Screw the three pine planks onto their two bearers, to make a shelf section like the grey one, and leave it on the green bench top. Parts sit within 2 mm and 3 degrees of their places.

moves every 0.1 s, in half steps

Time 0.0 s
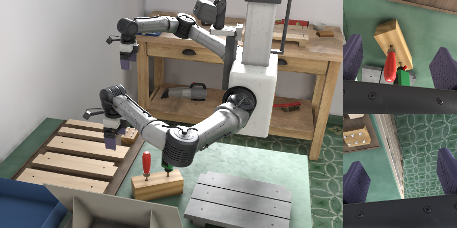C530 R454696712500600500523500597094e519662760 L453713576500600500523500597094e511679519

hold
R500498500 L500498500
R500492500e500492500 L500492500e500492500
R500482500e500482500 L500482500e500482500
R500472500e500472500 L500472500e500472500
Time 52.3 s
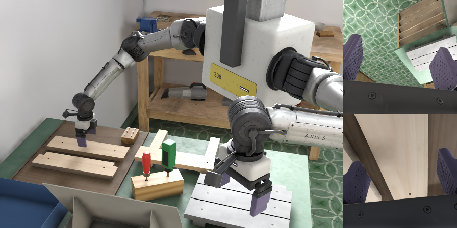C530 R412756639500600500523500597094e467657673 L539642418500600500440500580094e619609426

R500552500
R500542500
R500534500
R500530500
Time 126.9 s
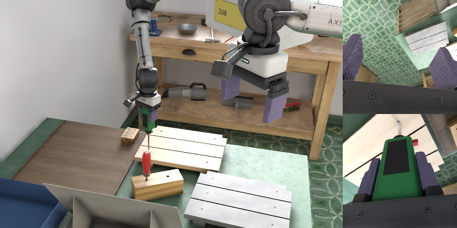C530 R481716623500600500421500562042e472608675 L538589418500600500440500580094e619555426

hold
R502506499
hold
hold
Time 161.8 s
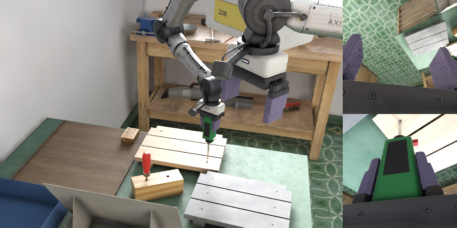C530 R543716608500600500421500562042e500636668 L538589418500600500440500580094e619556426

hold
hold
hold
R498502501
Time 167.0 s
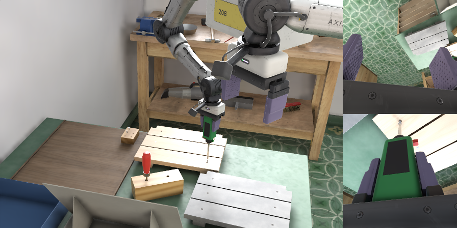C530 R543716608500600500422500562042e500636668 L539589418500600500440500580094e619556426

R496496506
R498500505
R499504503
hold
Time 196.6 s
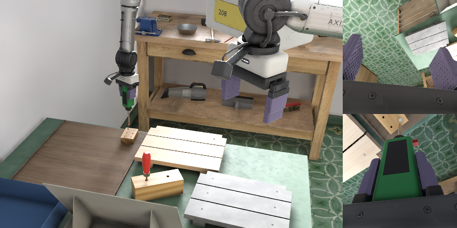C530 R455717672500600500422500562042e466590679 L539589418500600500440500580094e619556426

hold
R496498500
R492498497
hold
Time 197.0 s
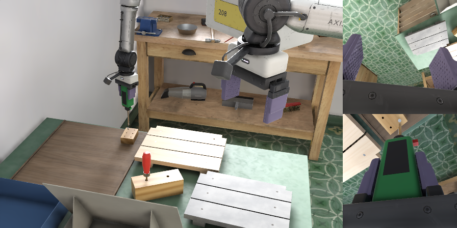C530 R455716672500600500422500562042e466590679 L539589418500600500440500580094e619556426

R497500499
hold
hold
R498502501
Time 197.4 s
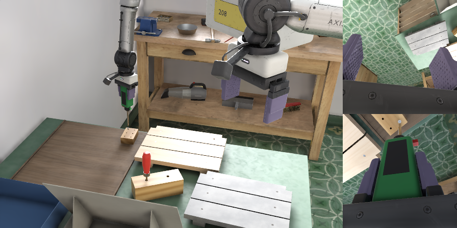C530 R454717672500600500422500562042e466590679 L539589418500600500440500580094e619556426

R498508501
R497510499
R499508498e494510492
R500506500
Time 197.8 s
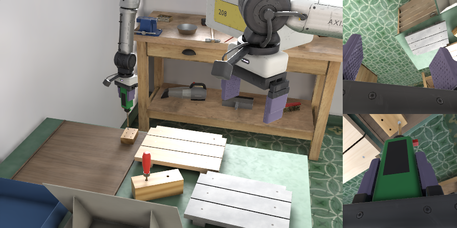C530 R454718672500600500422500562042e465592678 L538589418500600500440500580094e619556426

R500510500
hold
hold
hold
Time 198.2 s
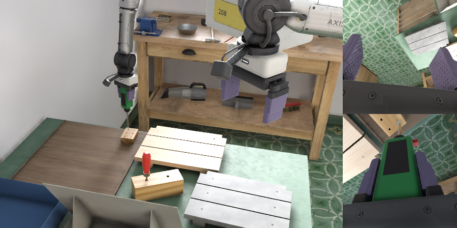C530 R454718673500600501422500562042e465592677 L538589419500600500440500580094e619556426

hold
hold
hold
hold
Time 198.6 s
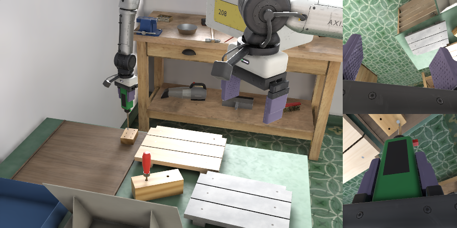C530 R454720672500600500422500562042e465593677 L539589418500600500440500580094e619556426

hold
hold
hold
hold
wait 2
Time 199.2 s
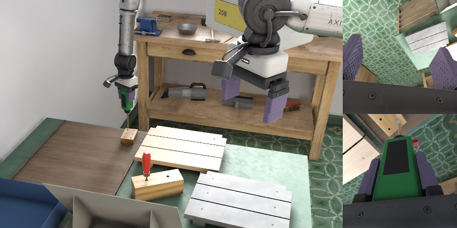C530 R454720672500600500422500562042e465593677 L539589418500600500440500580094e619556426

R500490500
R500484500
R501482502
R501484502
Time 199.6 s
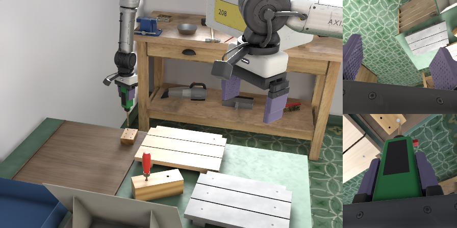C530 R454717672500600500421500562042e465591678 L539589418500600500440500580094e619556426

R500490500
hold
R500498500
hold
R500498500
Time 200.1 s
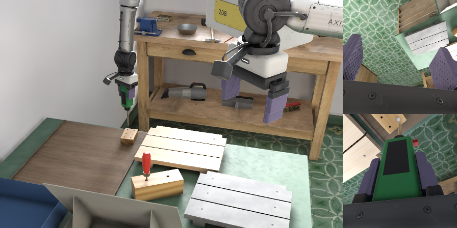C530 R454717672500600500422500562042e466590679 L539589418500600500440500580094e619556426

R497498495
R497498488
hold
hold
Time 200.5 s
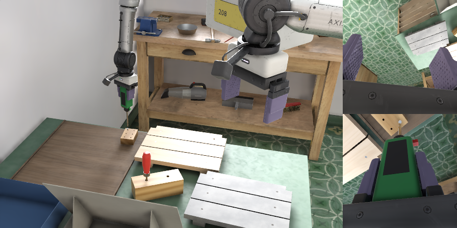C530 R454717670500600500422500562042e466590678 L539589418500600500440500580094e619556426

hold
hold
R497504499
R497510499
R499512498
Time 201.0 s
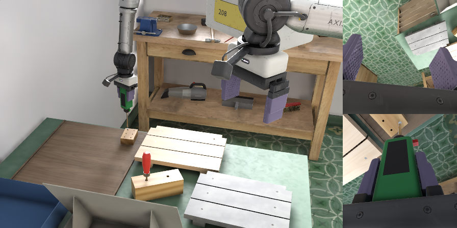C530 R454718670500600500422500562042e465591678 L539589418500600500440500580094e619556426

R500510500
R498506501
R500508500
hold
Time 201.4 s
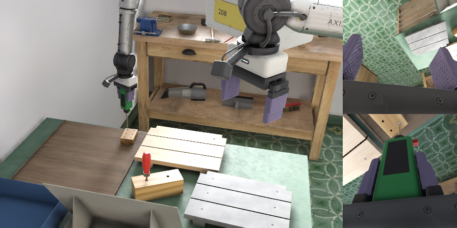C530 R454719670500600500422500562042e465592677 L538589419500600500440500580094e619556426

hold
hold
R502506499
hold
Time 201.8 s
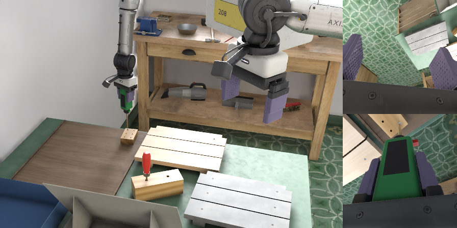C530 R454719670500600500422500562042e465592677 L538589419500600500440500580094e619556426

hold
hold
hold
hold
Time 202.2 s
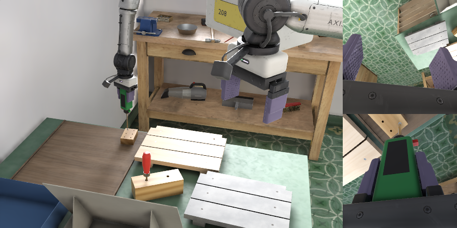C530 R454719670500600500421500562042e465592677 L538589419500600500440500580094e619556426

hold
hold
hold
hold
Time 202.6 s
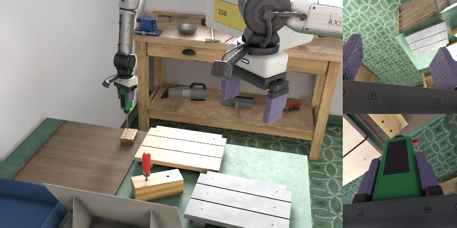C530 R454719670500600500422500562042e465592677 L538589419500600500440500580094e619556426

hold
R502486499
R502466499
R498448501
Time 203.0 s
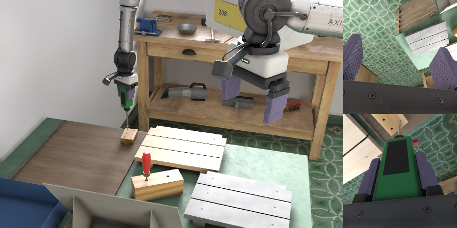C530 R454715670500600500422500562042e466589679 L539589418500600500440500580094e619556426

R503444501
R526456494
R555470490
R579484485
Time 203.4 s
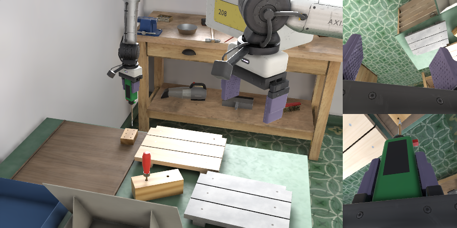C530 R462706669500600500422500562042e468580683 L539589418500600500440500580094e619556426

R588494486
R595498482
R602500481
R605500480
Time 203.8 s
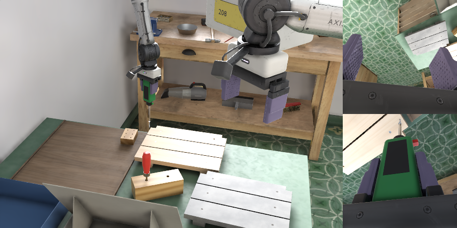C530 R483706665500600500421500562042e470581684 L539589418500600500440500580094e619556426

R608498481
R606498482
R604498482
R605498480
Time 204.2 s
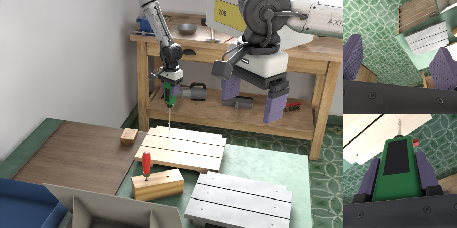C530 R506706661500600500422500562042e472588685 L539589418500600500440500580094e619556426

R606498482
R606500482
R606500482
R607498479
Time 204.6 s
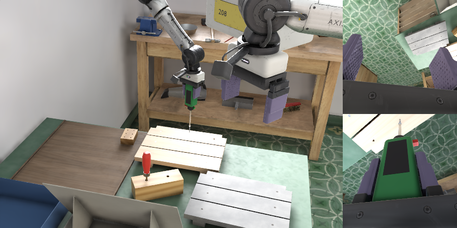C530 R529706657500600500422500562042e479599685 L539589418500600500440500580094e619556426

R606498482
R602498483
R600498482
R573508486
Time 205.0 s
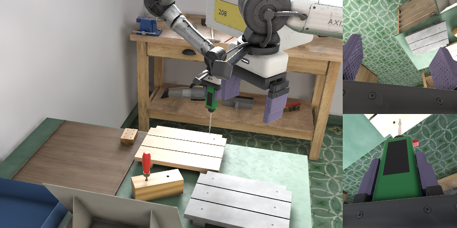C530 R548706653500600500422500562042e490612685 L539589418500600500440500580094e619556426

R539522493
R513522499
R504510500
R502502499
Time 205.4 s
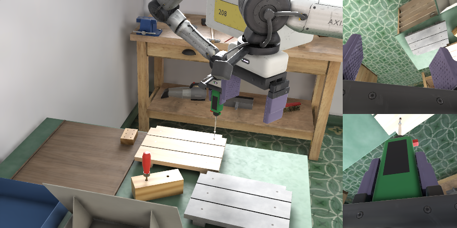C530 R554710652500600500422500562042e495617683 L539589418500600500440500580094e619556426

R500500500
hold
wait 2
R500500500
R499502503
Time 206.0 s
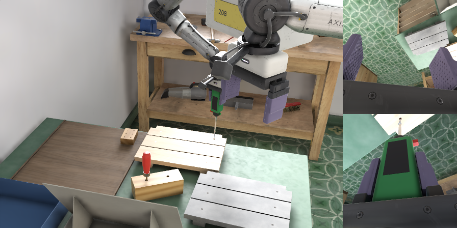C530 R554711652500600500422500562042e495617683 L539589418500600500440500580094e619556426

R499504503
R501506502
R500508500
R500510500
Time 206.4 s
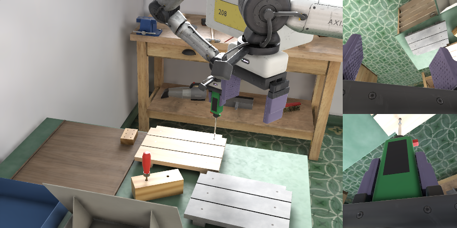C530 R554712652500600500422500562042e495618683 L539589418500600500440500580094e619556426

R500510500
R500510500
R500508500
R500508500
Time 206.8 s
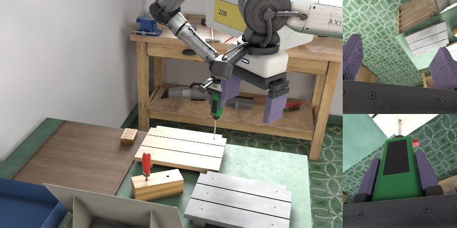C530 R554715652500600500422500562042e496619682 L538589418500600500440500580094e619556426

R500506500
R500506500
R500508500
R500508500e497508493
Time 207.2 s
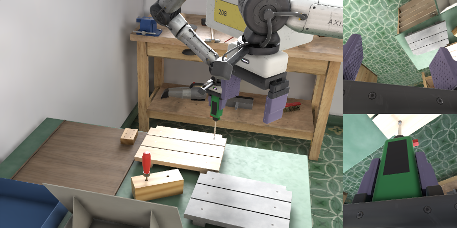C530 R554717652500600500422500562042e496620682 L539589418500600500440500580094e619556426

R500506500
hold
R500504500
hold
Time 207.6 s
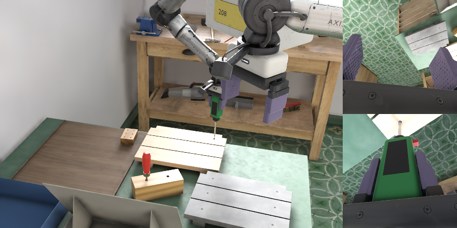C530 R554717652500600500421500562042e496621681 L539589418500600500440500580094e619556426

hold
hold
hold
hold
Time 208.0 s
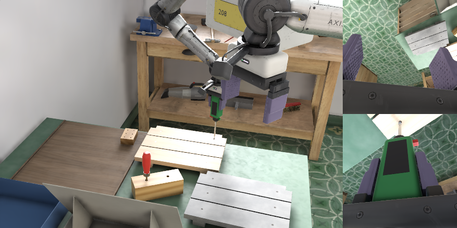C530 R554717652500600500421500562042e496621681 L539589418500600500440500580094e619556426

hold
hold
hold
R500510500
